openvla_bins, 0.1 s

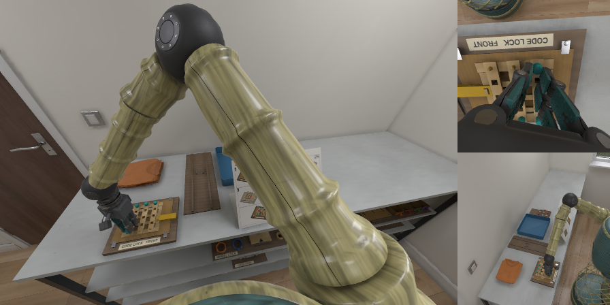R -396 288 608, 0 80 59, -99 -9 12, 14. Base. Camera 1500, 0 -80 -60

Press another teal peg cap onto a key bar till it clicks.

128 129 129 128 128 128 1 128 128 128
